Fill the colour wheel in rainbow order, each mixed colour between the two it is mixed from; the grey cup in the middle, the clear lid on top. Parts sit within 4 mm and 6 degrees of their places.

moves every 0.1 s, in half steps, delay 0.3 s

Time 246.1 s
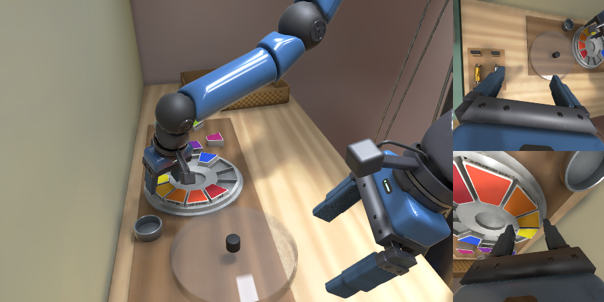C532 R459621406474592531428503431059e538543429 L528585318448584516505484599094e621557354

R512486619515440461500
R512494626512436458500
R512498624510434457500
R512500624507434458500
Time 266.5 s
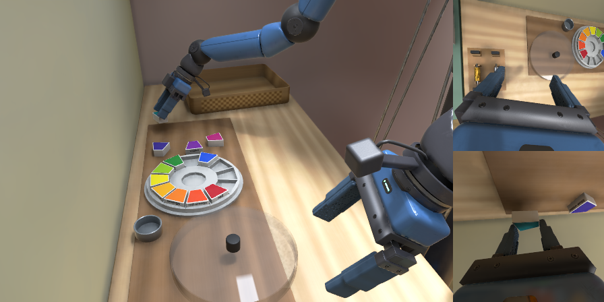C532 R442616489439576476536500407045e549550469 L528585318448584516505484599094e621557354

R556500394499510502500
R555500396500510500500
R554502398500510500500
R554508400498510499500
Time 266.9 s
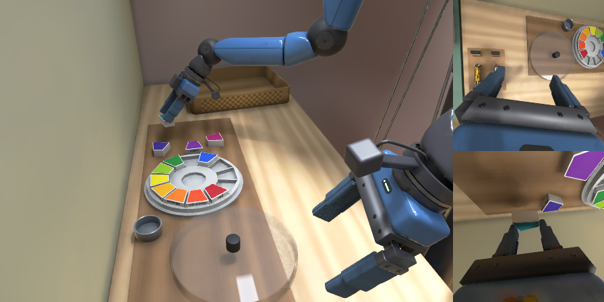C532 R452614469438576480530500405045e567556458 L528585318448584516505484599094e621557354

R550514405497510501500
R539516424499508502500
R527518448
R512514475498502499500
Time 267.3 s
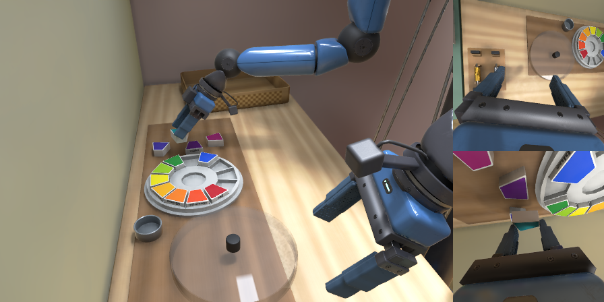C532 R464615446436576486522500402045e581557455 L528585318448584516505484599094e621557354

R502512492
R501506498
hold
hold
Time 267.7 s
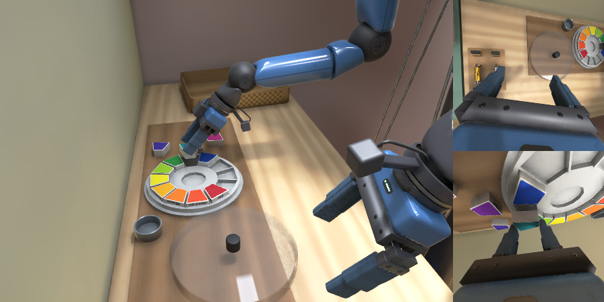C532 R469618437435575488519500402045e584557456 L528585318448584516505484599094e621557354

hold
hold
R499506502
R499512502500502500500
R500516500
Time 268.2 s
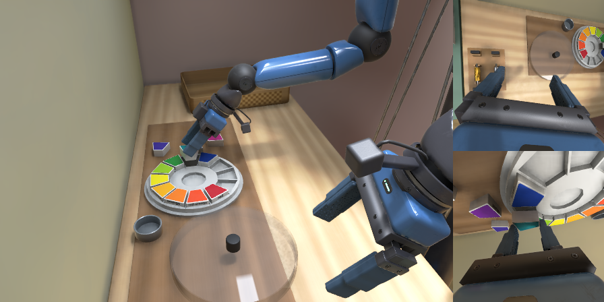C532 R469619436436575488519500402045e584557456 L528585318448584516505484599094e621557354

R500518500
R502518501
R502518501
R500512500
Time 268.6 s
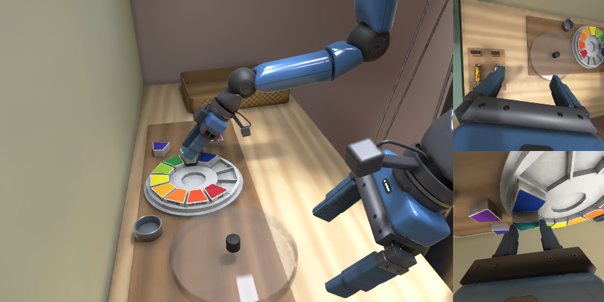C532 R469623437435575488518500402045e583557455 L528585318448584516505484599094e621557354

R500508500
R500504500
hold
hold
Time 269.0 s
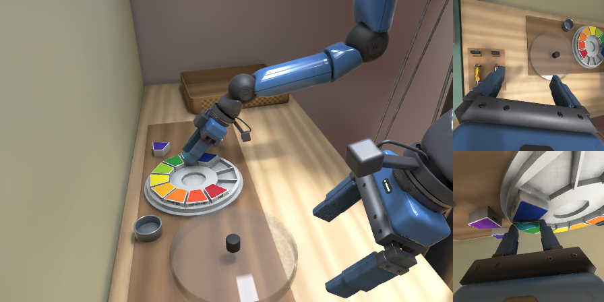C532 R469626437436575488518500402045e582557455 L528585318448584516505484599094e621557354

R500500500500500500514
hold
hold
hold
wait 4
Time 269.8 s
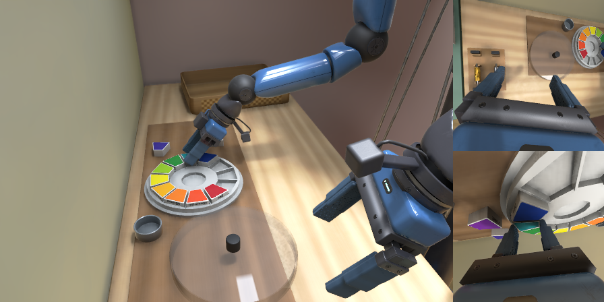C532 R469626437436576488518500402056e582557455 L528585318448584516505484599094e621557354

R500494500
R502484501
R496472505
R486464512500504500500
R464464526501508498503
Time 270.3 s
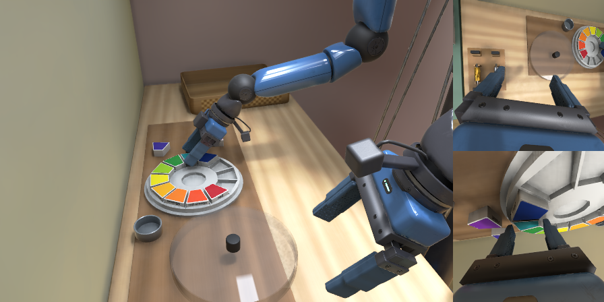C532 R469624437435575488518500402059e583557455 L528585318448584516505484599094e621557354

R441470544501514498500
R427482556501518498500
R419498562501518498500
R426514558501516498500
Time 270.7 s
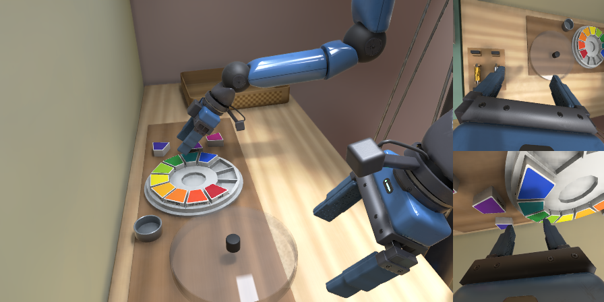C532 R462617443435576492512500401062e577557455 L529585318448584516505484599094e621557354

R446526543501514498500
R469528526501510498500
R488520511
R499512504
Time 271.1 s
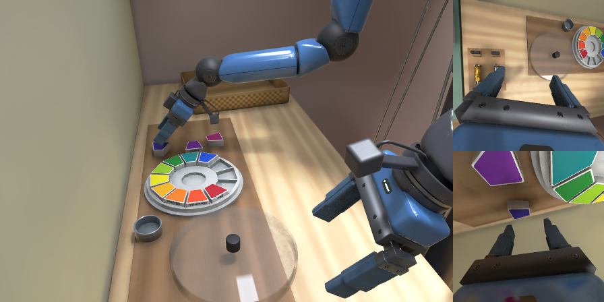C532 R446619455436577500500500400062e561555455 L528585318448584516505484599094e621557354

hold
hold
hold
hold
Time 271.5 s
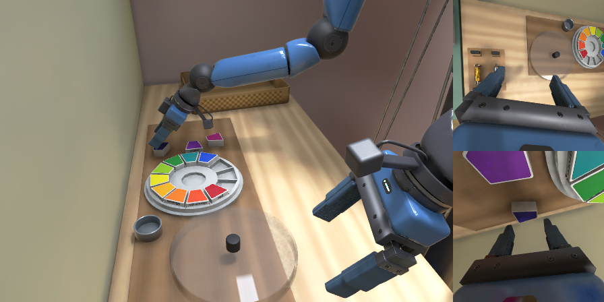C532 R444623456437577501498500400062e558554455 L528585318448584516505484599094e621557354

R500508500
R500516500
R500518500
R500518500
R500514500
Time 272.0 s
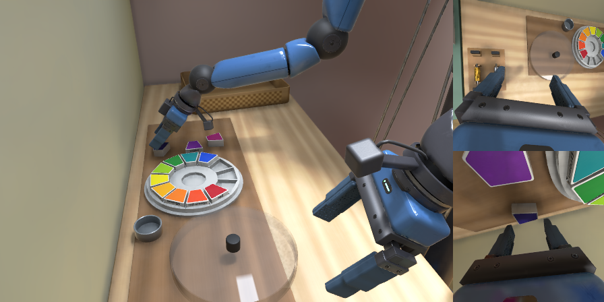C532 R444624456437577501498500400062e558554455 L528585318448584516505484599094e621557354

R500508500500500500479
hold
hold
hold
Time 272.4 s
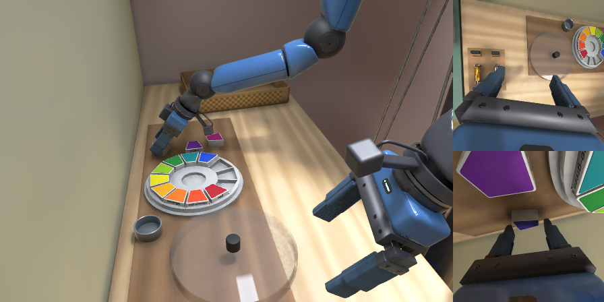C532 R444628456437577501498500400062e556554455 L528585318448584516505484599094e621557354

hold
hold
R500498500
R500486500500500500495
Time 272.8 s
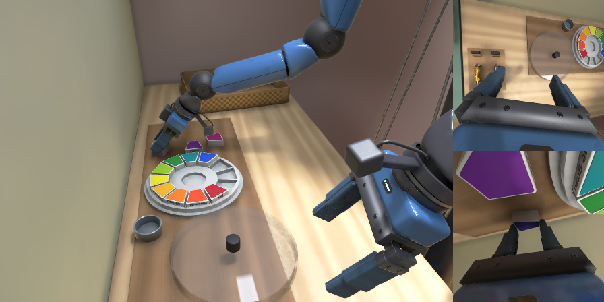C532 R444628456437577501498500400045e556554455 L528585318448584516505484599094e621557354

R500472500
R503462499
R505456497500502500500
R520454490499512502500
R541460478500522500500
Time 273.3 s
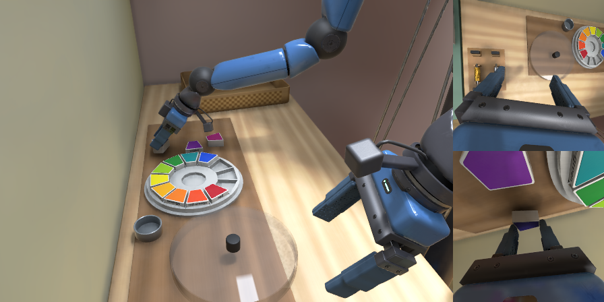C532 R444623456437577501498500400045e558554455 L528585318448584516505484599094e621557354

R569474462500536500500
R592488450500548500500
R604498446500556500500
R607502444500558500500
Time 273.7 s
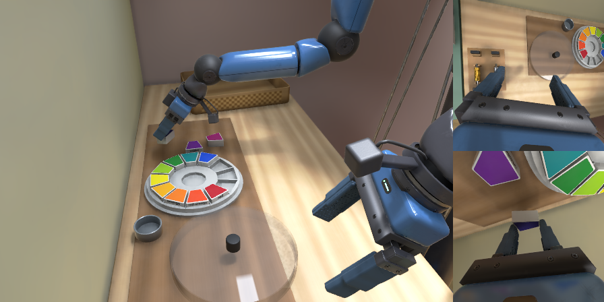C532 R453614451438577512481500402045e568556454 L528585318448584516505484599094e621557354

R604508446500556500500
R598516450500554500500
R578520460500542500500
R554520471499530497500
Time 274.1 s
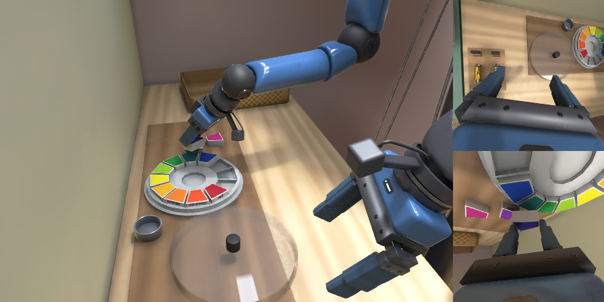C532 R477614439448577537442500418045e577557454 L528585318448584516505484599094e621557354

R528516484499516497500
R511512493
hold
hold
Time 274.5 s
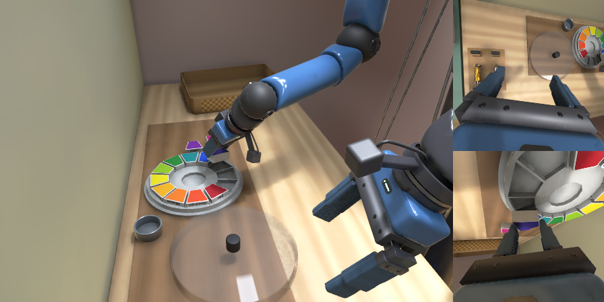C532 R489618432458577548424500434045e576557452 L528585318448584516505484599094e621557354

R500500500
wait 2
R500506500
R500512500
R500516500
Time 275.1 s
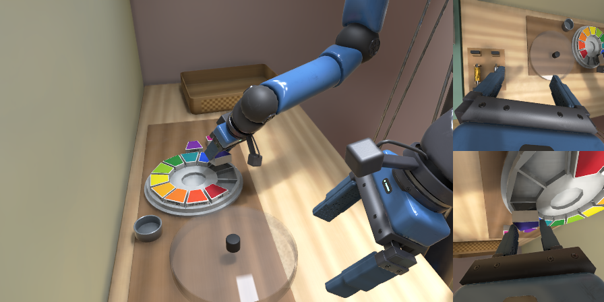C532 R489619432458577548424500434045e575557452 L528585318448584516505484599094e621557354

R500518500
R500520500
R502518501
R502514501
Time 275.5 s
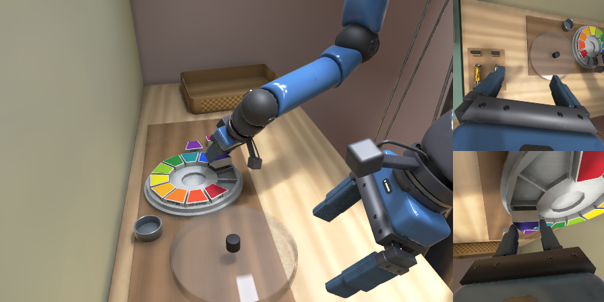C532 R489622432458577548424500434045e575557451 L528585318448584516505484599094e621557354

R500508500
hold
R500502500
hold
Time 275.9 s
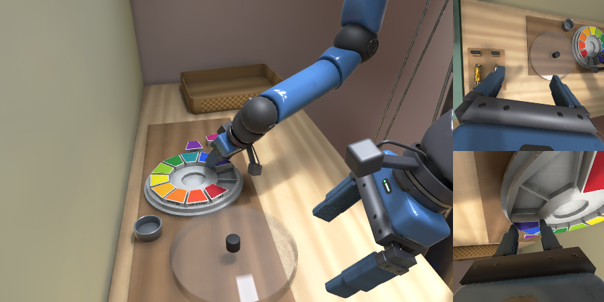C532 R489626432458577548425500434045e574557451 L528585318448584516505484599094e621557354

hold
R500502500500502500514
hold
hold
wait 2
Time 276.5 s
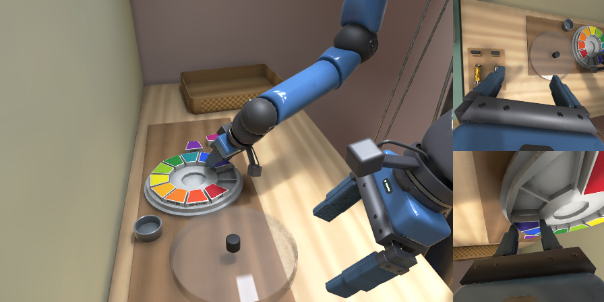C532 R489626432459577548424500435045e574557450 L528585318448584516505484599094e621557354

hold
R502494501
R502484501
R499474502496502501500
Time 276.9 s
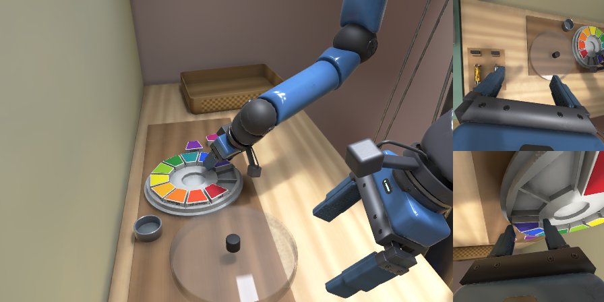C532 R489626432459577548424500435059e574557450 L528585318448584516505484599094e621557354

R496468505491508501500
R490468511480520504503
R483468520466534508500
R479474527456544511500
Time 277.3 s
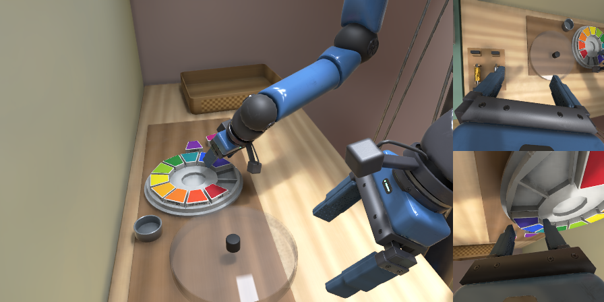C532 R489622432459578547423498436059e575557452 L528585318448584516505484599094e621557354

R478486529452550512500
R477494531449554513500
R476498530449558515500
R476500528449560515500
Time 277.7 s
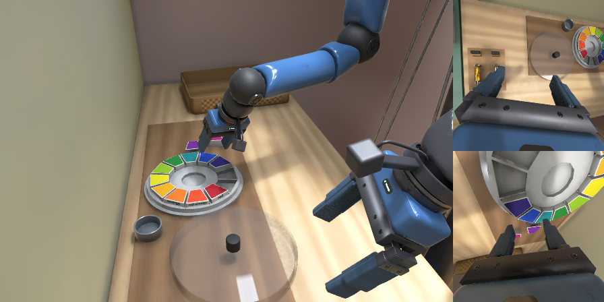C532 R485616437465587535410478463062e576557453 L528585318448584516505484599094e621557354

R476500528449560515500
R476498530450560517500
R476498530450562517500
R477502531451564516500
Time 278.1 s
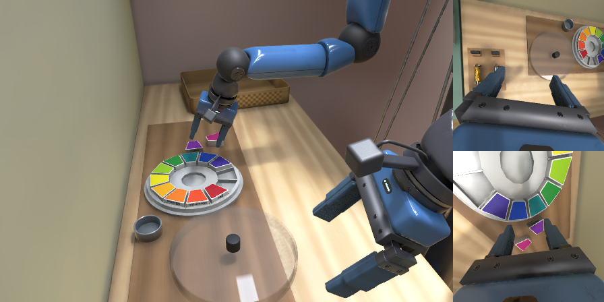C532 R480616443466593514408464517062e578557455 L528585318448584516505484599094e621557354

R477506531451564516500
R476510528450562517500
R476516528452562518500
R479522525459554516500
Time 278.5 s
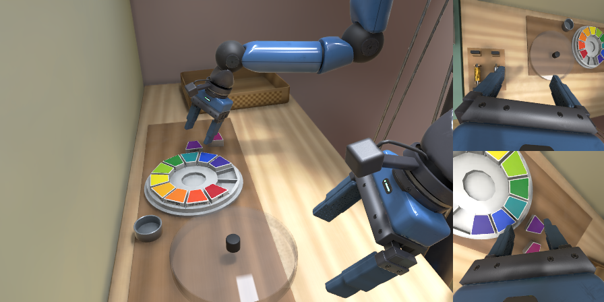C532 R475616450457590497435471570062e580557455 L528585318448584516505484599094e621557354

R486526518468540513500
R492522512480526508500
R498514506492512504500
R500506500497504501500
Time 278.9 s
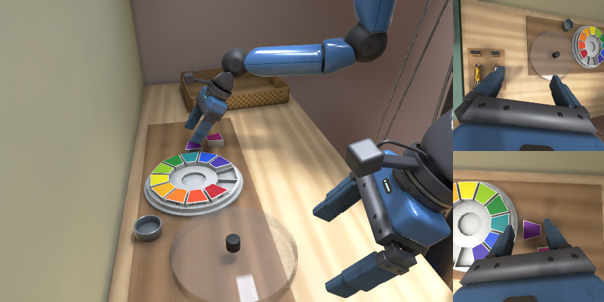C532 R470620456442581489474494596062e582557455 L528585318448584516505484599094e621557354

R500502500
hold
hold
hold
